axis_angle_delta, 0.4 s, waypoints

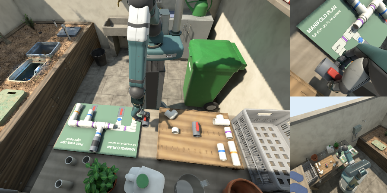R 498 -63 1023, 9 60 -80, -11 -79 -60, 36, tips 15 22 124, 24 73 125, 7 73 126. Base. Camera 877 -55 1732, -61 0 -79, 2 100 -2

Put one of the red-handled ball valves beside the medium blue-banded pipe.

position: -6.8 -13.7 -0.1; rotation: 0.01 0.03 1.00 0.5; gripper: 2.1; thumb: 0.1 0.7 -0.1; index: -0.1 -0.6 -0.1; middle: 0.0 -0.5 -0.1
base: 0.0 0.0 0.0
